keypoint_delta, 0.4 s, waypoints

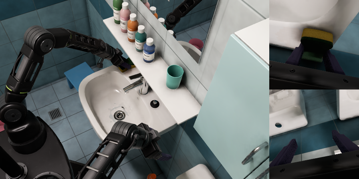R 110 938 410, 50 84 22, -41 0 91, 92. L -34 1161 1008, 53 80 29, -48 0 87, 48. Camera 2028, 1 81 58, 100 -1 0

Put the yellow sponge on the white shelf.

R499500500501499500501500500 L467471533501499496497499504
